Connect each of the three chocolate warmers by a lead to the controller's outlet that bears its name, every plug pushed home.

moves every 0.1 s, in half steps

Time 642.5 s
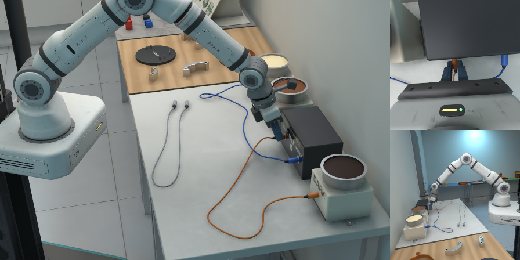C533 R553763644534594507519500402013e458652648

hold
R497500499500500500520
hold
hold
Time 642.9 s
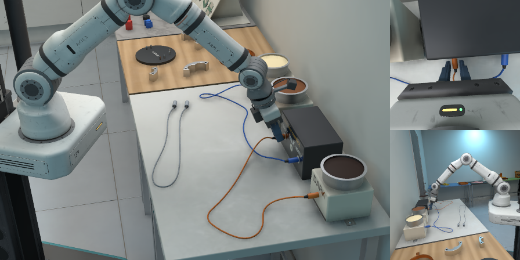C533 R553763644534594507519500402025e458652648

hold
hold
hold
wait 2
R492480498
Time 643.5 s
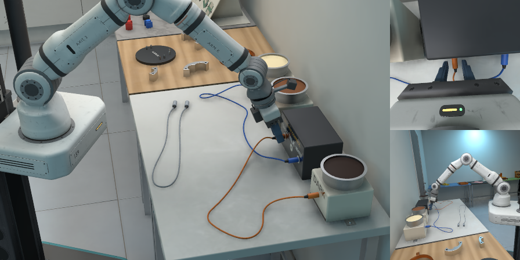C533 R553763644534594507519500402033e458652648

R479462501500496500500
R457456522500484500500
R437464550498470501500
R426480573498458501500
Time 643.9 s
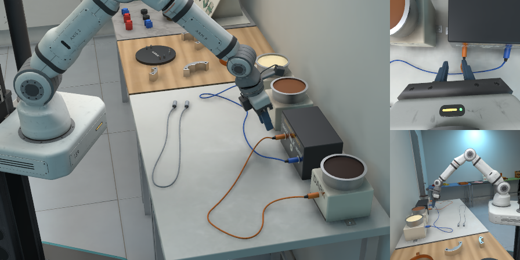C533 R543754651533594511534500406033e451644650

R420492584500452500500
R417500586501448502500
R417500586501448502500
R417500586501448502500
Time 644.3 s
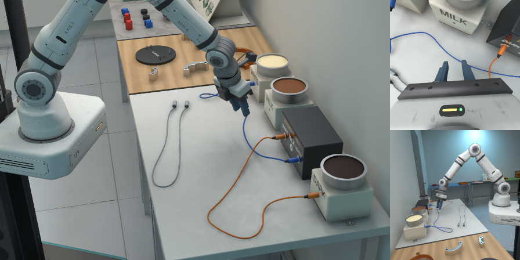C533 R526754670526594523566500425033e442637656

R418500588499448503500
R417500586498448501500
R417500586500448500500
R416500584501450502500
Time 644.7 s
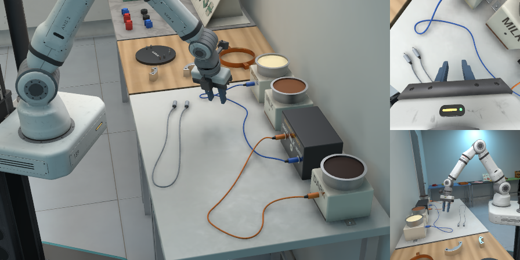C533 R510754686517594529587499451033e435632662

R418500583501450502500
R418506583501450502500
R421512581501454502500
R435524565501468502500
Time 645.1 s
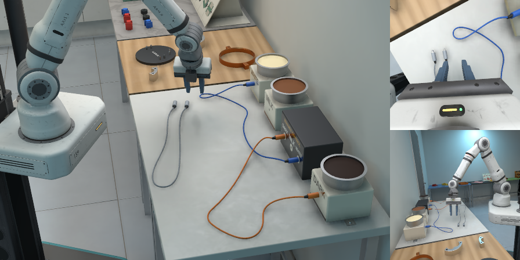C533 R491756706504594533599500488033e431630669

R452534547500482500500
R469534529500492500500
R480526517
R491514508
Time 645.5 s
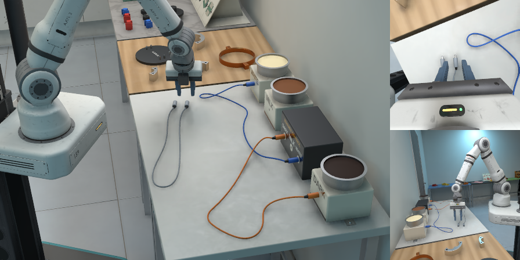C533 R485763712502594533600500494033e432632674

hold
hold
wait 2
R502514496
R505530492503500501500
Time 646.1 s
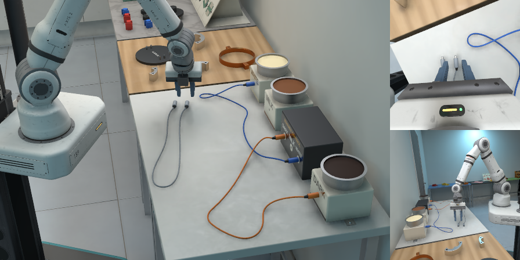C533 R485764712502594534600500494033e433632674

R505538492
R501534494
R499524498
R500516500
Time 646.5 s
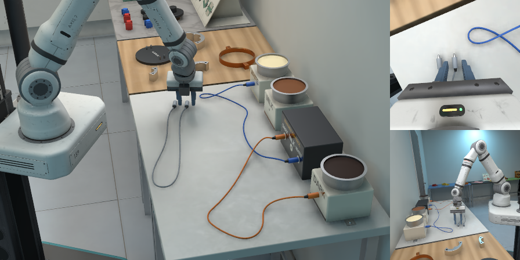C533 R486770711502594535600500493033e439636675

R500508500
hold
hold
R500500500500500500467
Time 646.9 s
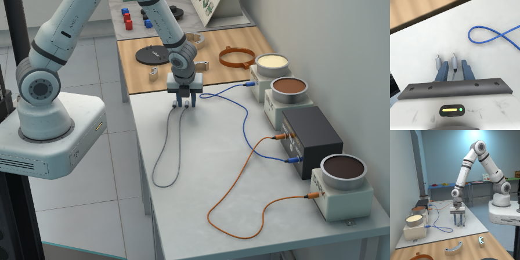C533 R486772711502594535600500493033e439637675

hold
hold
hold
hold
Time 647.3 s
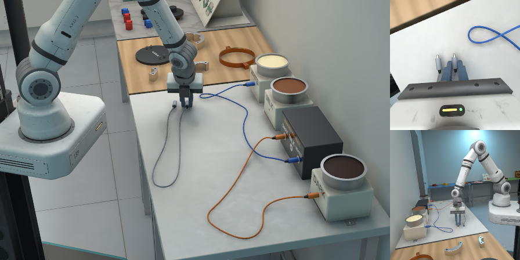C533 R486772711502594535600500493013e439637675

hold
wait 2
R505478497
R512454492
R523434483500506500500
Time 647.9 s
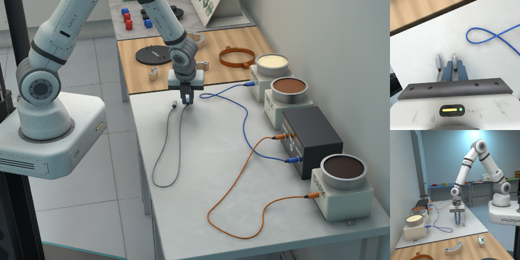C533 R487767710502594535600500493013e437635674

R535428477500516500500
R551444468500534500500
R562468460500548500500
R566488458500556500500
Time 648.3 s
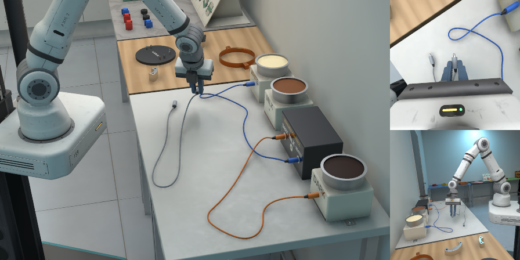C533 R495756704508594534597500476013e432631669

R566498458499558498500
R564502459499558498500
R563502458499558498500
R563502458500558500500
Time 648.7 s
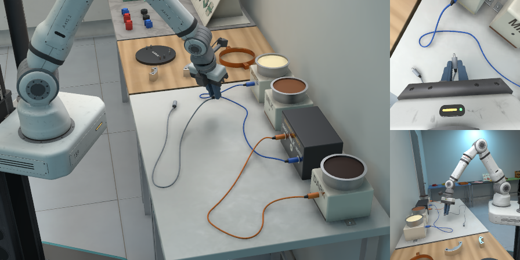C533 R511756694523594526575500434013e435632667

R561502459500558500500
R563502458500558500500
R566504458499556498500
R570510465499552498500
